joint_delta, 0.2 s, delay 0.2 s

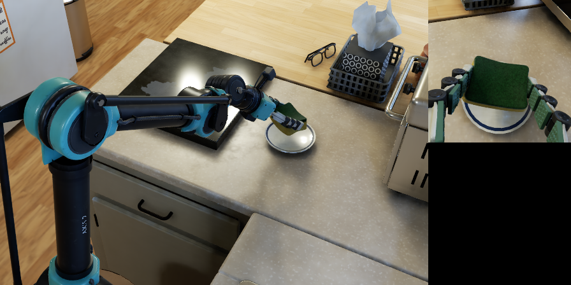R joints 10 11 123 -26 45 -146, 886 -235 996, 65 -42 -64, -54 -84 0, 77. Camera -175 -567 1964, 63 33 -70, 47 -89 0

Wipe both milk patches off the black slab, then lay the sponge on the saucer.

R512524542511495485499
